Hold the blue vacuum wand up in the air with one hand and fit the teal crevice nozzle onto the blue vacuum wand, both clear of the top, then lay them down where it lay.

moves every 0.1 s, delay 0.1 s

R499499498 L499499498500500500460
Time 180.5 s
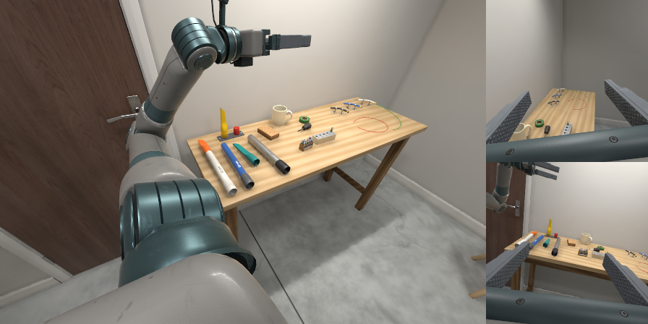C540 R623568290448507585585496552128e613618185 L528519400577507564564485425128e425579373

L496505504498498501460
L492515514495494502460
R500499499 L486529526492490504470
R500499499 L481541536488486506500
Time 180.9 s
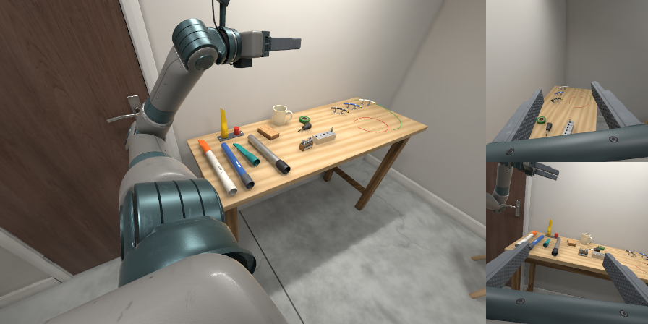C540 R623568290448507585585496552128e613618185 L527521402575510566567484427069e425579373

L477549542486483507500
L474553544485482508500
L472555543485481508500
L472557542486480508500
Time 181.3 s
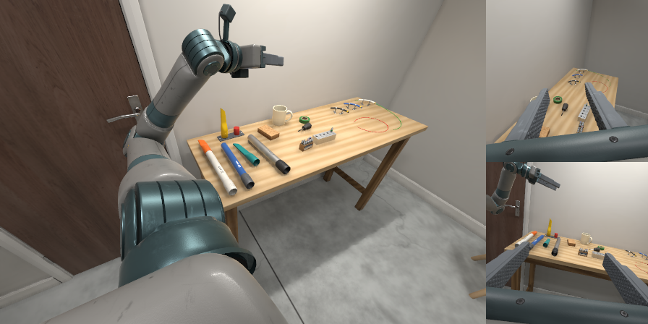C540 R623568290449507585585496552128e613618185 L520537416561525575579479442062e423582371

L471558539486479508500
L470560537487479508500
L469561533487478508500
L468562530488478507500
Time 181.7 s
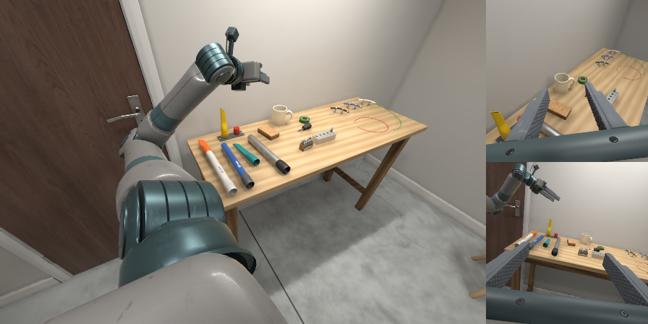C540 R623568290449507585585496552128e613618185 L512556429541542581591479464062e421584369

L468563526489477507500
L467565523490477507500e495495498
L466565518492477508500e495495498
L465566513493477508500
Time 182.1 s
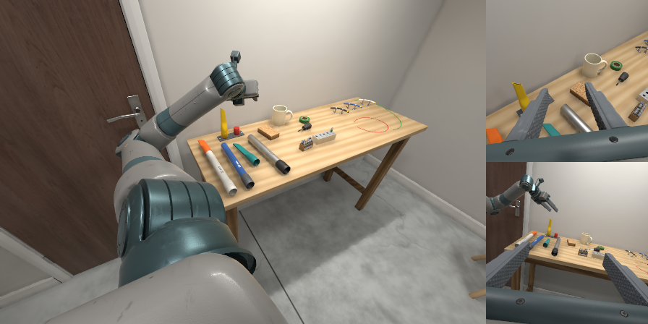C540 R623568290449507585585496552128e613618185 L502576437517554582598484490062e420584368

L465567506495476508500
L465567501496476507500
L466567494498476507500
L466565488499477507500
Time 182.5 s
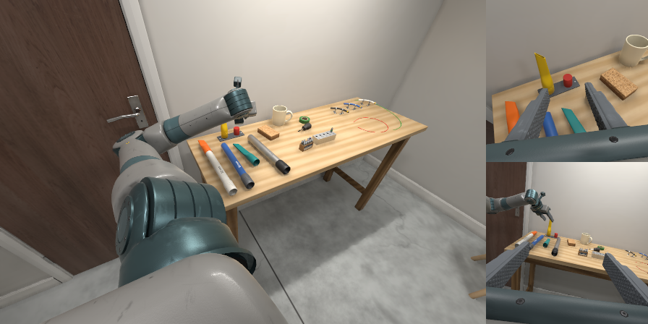C540 R623568290449507585585496552128e613618185 L491598440492559580598492516062e418584367

L468559484501479507500
L473551482502482506500
L480536484502487505500
L488520489
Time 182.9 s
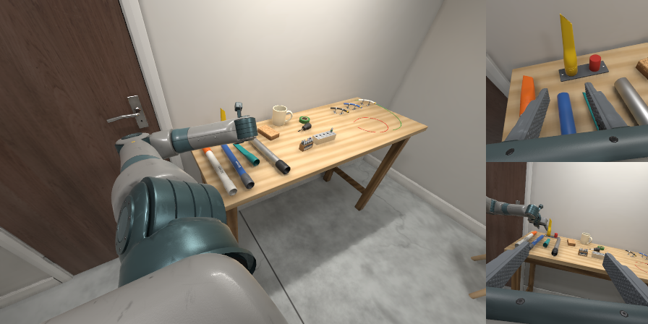C540 R623568290449507585585496552128e613618185 L482617436470557576593498538062e419585367

hold
hold
hold
hold
hold
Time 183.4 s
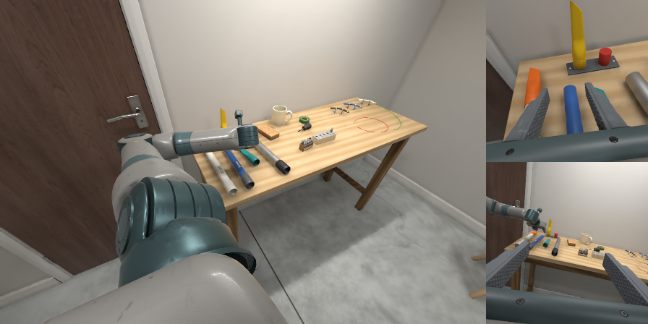C540 R623568290449507585585496552128e613618185 L480620434465556575591500542062e419586367

hold
hold
L499497498
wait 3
L500500499
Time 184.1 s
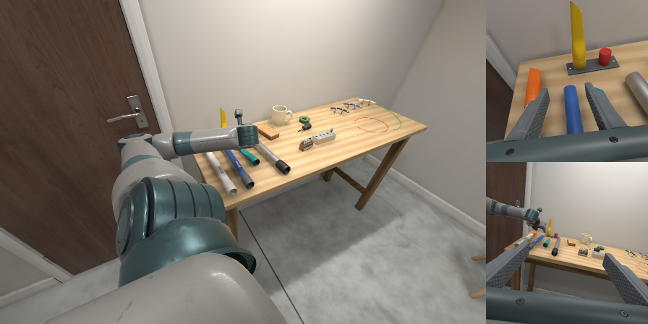C540 R623568290448507585585496552128e613618185 L480620434465556575591500542062e419586367

L499507501
L499515503
L498524505
L498530506
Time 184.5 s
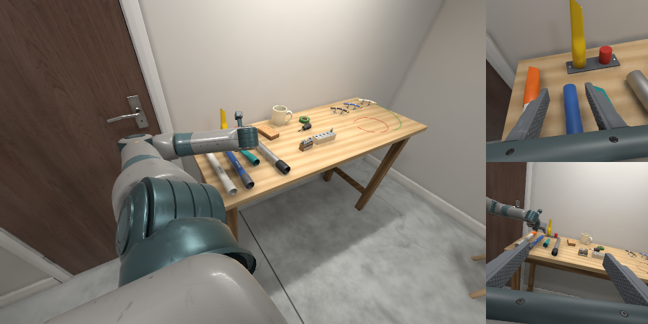C540 R623568290449507585585496552128e613618185 L480623435465556575591500542062e419586367

L497531506
L498529504
L498523502
L499516500
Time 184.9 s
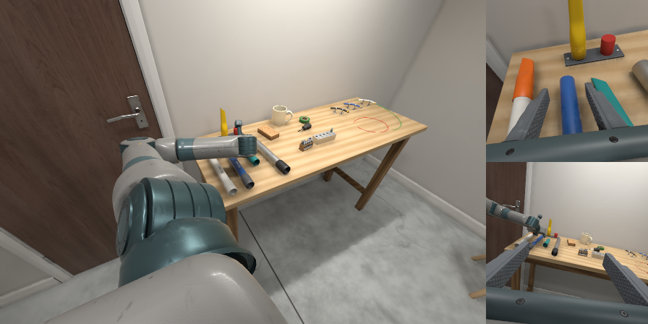C540 R623568290449507585585496552128e613618185 L479633437465556575591500542062e420588366

hold
L500504499
hold
L499500499500500499460
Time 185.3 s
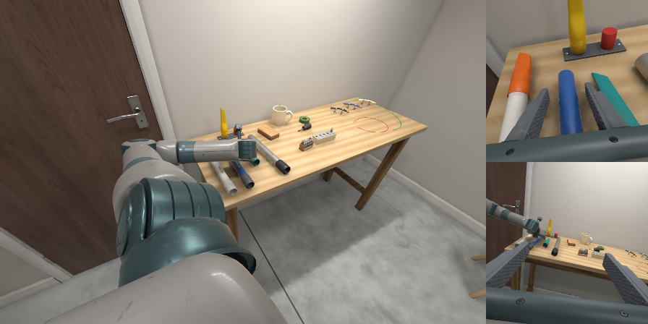C540 R623568290449507585585496552128e613618185 L479636437465556575591500542062e420589366

L499499499500500500460
L499499499500500500460
L500499499500500500469
hold
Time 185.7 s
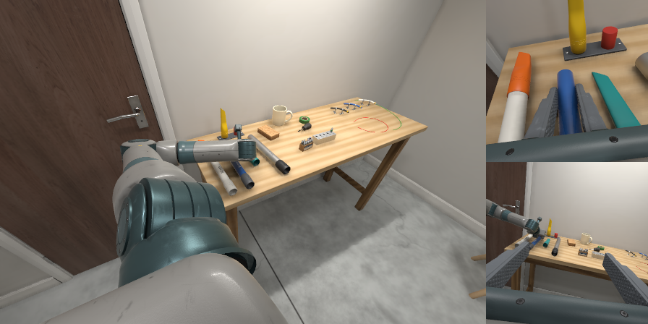C540 R623568290449507585585496552128e613618185 L479636437465556575591500542031e420590366

hold
R495500504498499501460 L500487498
R490500510496497502460 L500475498
R485501517494495503460 L504461496500499498500
R481501522492494503464 L510456492500498496500
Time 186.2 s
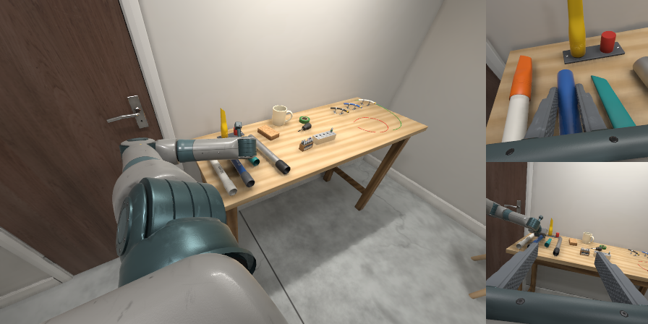C540 R621569292447509584585498553088e614618186 L479632437466556575591500542031e420589366

R479501527490494504500 L523460484501497492500
R476502531488493504500 L537467476502496487500
R475502533488493505500 L549475469503495482500
R475503533488493505500 L557481466503495479500e536499521
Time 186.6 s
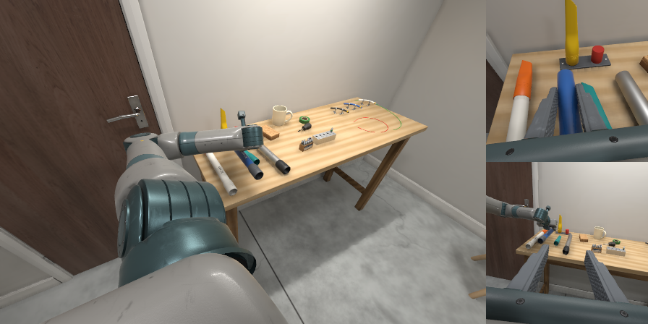C540 R615569301440515579580508559062e616613193 L487621432469558575589491544031e423586369

R475503533488494505500 L559484465504495478500e537497522
R476503532488495505500 L558486466504496477500e537486523
R477503530488496505500 L553488469504496478500e534481522
R479502528489497504500 L548489472503497479500e530477520
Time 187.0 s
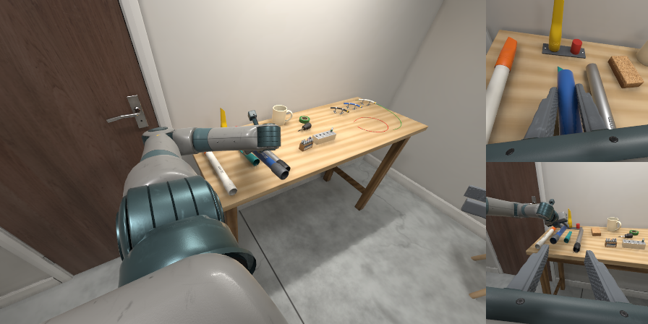C540 R606571313434522571575522563062e617606205 L507616421480561577581466548031e437584377

R480503527490497504500 L544490475503497480500e529478518
R481503528491497504500 L542490477504497479500e528483515
R480503530490497504500 L543490477504497479500e529486514
R480504532489498505500 L544489478505498477500e529490511
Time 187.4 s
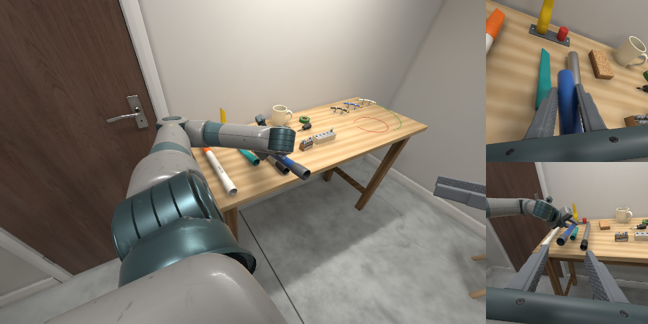C540 R601572321430526567572531562062e617603212 L519613414489560579571449549031e444579381

R479505534489499505500 L545488478506498476500e530493510
R479506536488500505500 L545489479507498475500e531501507
R479506536488500505500 L543489480508499475500e530504505
R479506537488501505500 L541489482508499476500e528510503
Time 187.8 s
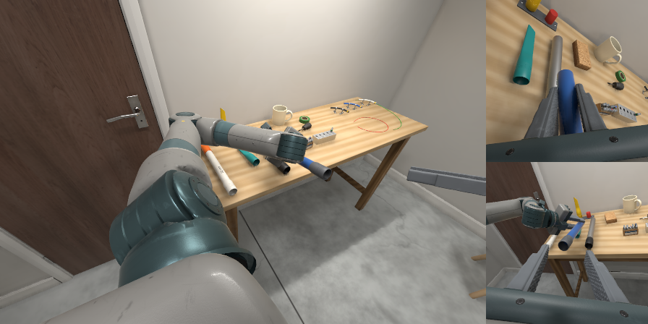C540 R594574332427530562568543559062e615598222 L533610408501556583554430547031e453577385

R479507538488502505500 L538489484508499476500e525513501
R480507538489503504500 L536489487508499476500
R481508538489504504500 L533489489509499476500
R483509538489505504500 L530490490510500476500
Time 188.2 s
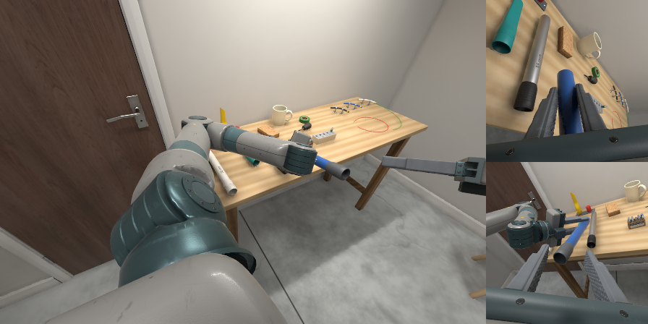C540 R588576344427534559566554552062e611592232 L545607403513546588533415540031e462580385

R483510539488506504500 L528491491510500476500
R484511539488507504500 L525491493511500476500
R485511539489508504500 L523491495511500476500
R488510534490508503500 L518492497510500479500
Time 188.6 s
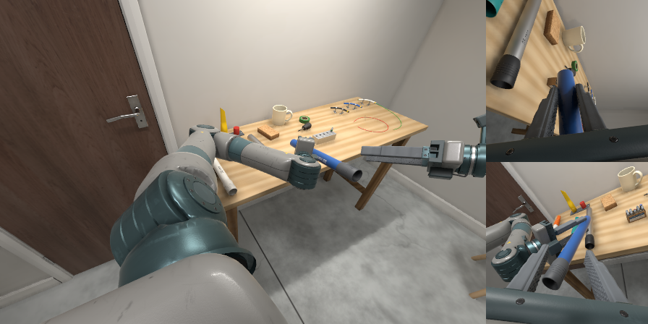C540 R583580357428538559566563540062e606587242 L554604401523532592509405530031e466588383

R491509528492508502500 L514493498508500483500
R492506523494507501500e493486513 L511494499507500486500
R492505520495506501500e506473504 L509494499507500487500
R492506520495506501500e516457500 L509494500507500486500
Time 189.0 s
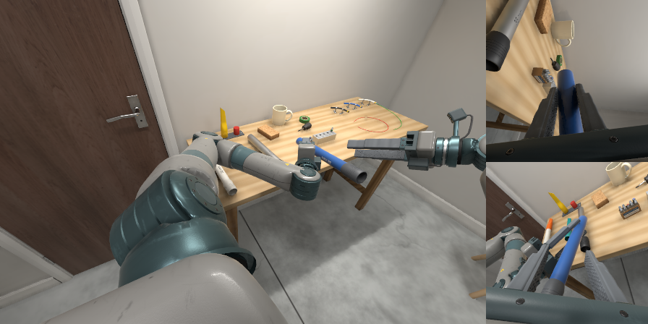C540 R580583367432541560567568529062e602583248 L559603401527518594491403521031e468593381

R495508522494508501500e517448500 L508494501508500485500
R498510523493510501500e510449505 L508495501508501484500
R500511524492511501500e500453511 L508495502510501482500
R499511524493511501500e494457514 L507494503510501480500
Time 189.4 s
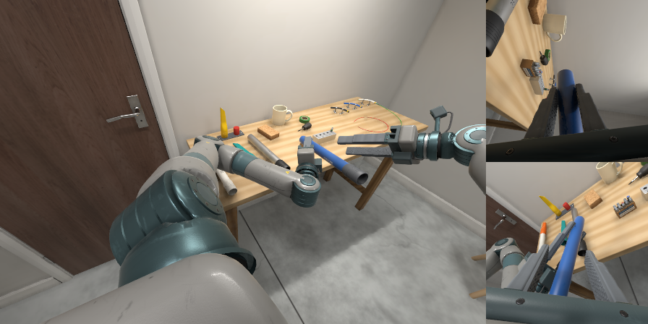C540 R577585374436544562568571519062e607569248 L562601402529505595475404513031e469596380

R498509522494509501500e488462516 L506494504510500481500
R500507517495508500500e488470514 L504495503508500484500
R501504511 L503496501506500490500
L501497500
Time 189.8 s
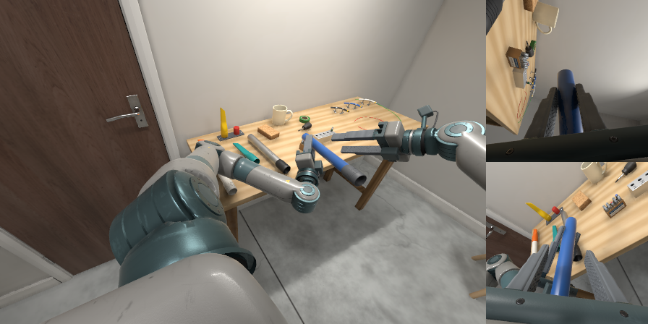C540 R577588381441548565568573508062e605556252 L564600403529490595457410504031e469600378

hold
R499499498500501500500
hold
R499498498
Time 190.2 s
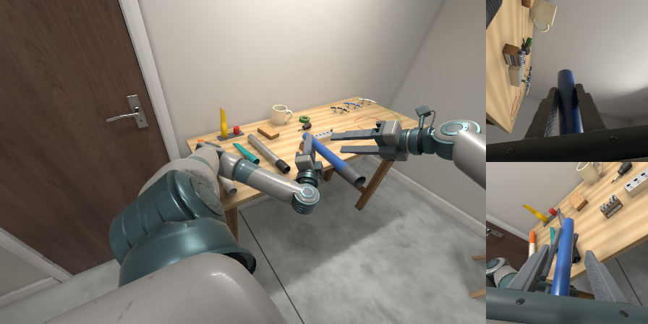C540 R577589382442549566568573506062e604554253 L564600404529487595454411502031e469601377

hold
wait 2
R499498497
R498497496
hold
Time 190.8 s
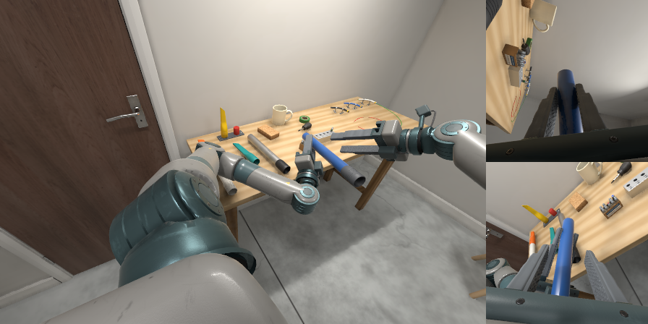C540 R577589382443549566568573506062e604554253 L564600404529487595454411502031e469601377

hold
hold
hold
R491505499e496501505
R483512500e496501503
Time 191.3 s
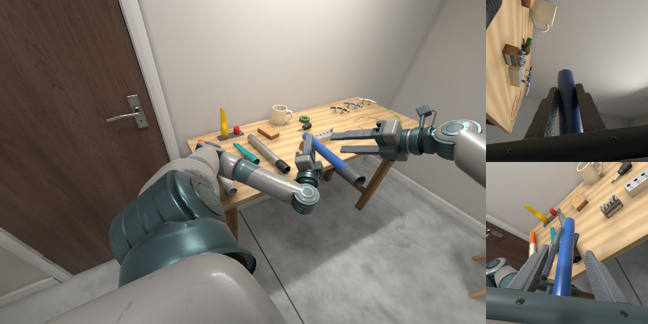C540 R577589382443549566568573506062e605554253 L564600404529487595454411502031e469601377

R476519500e496503503
R474522500e496506503
R477519498e497503503
R482514497e498504501
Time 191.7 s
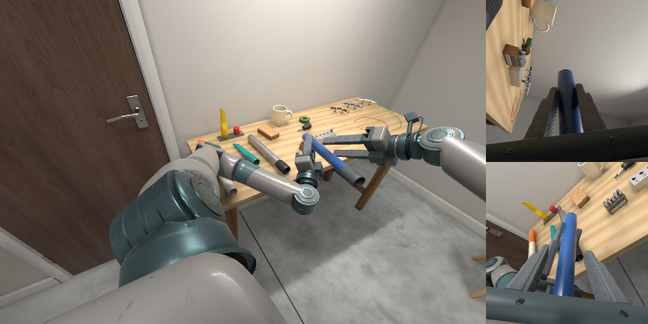C540 R571594383443549566568573506062e604554253 L564600404529487595454411502031e469601377

hold
R495503497
hold
R499500498500500500460
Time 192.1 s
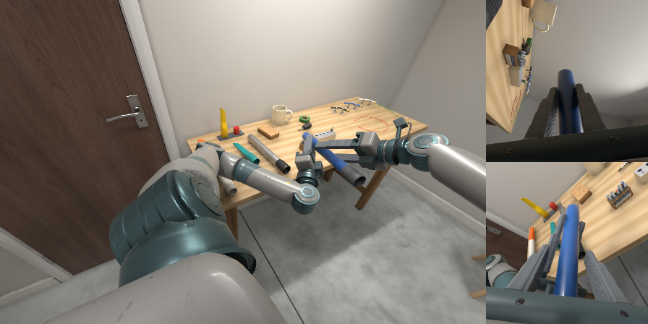C540 R567597382443549566568573506062e605554253 L564600404529487595454411502031e469601377

R498500498500500500460
R498499498500500500460
R497498498500500500469
R498498498
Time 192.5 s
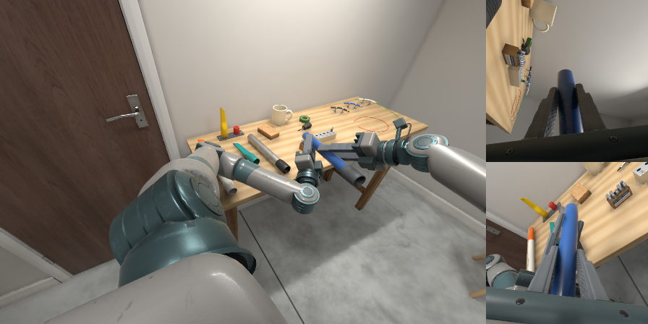C540 R567598382443549566568573505031e605554253 L564599404529487595454411502031e469601377

hold
hold
L500499498500500500531
R498498498
hold
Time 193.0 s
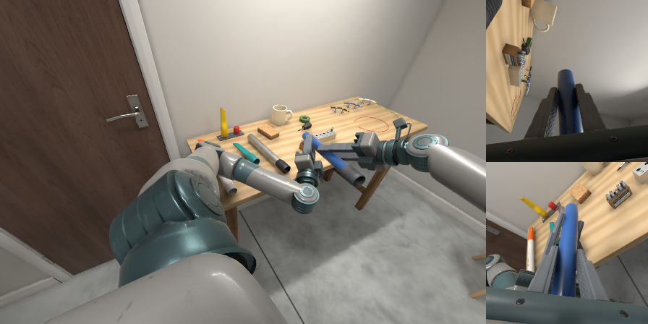C540 R567598382443549566569573505031e605554252 L564599404529487595454411502036e469601378

hold
L495501496
L486506489
L477511484499500502500
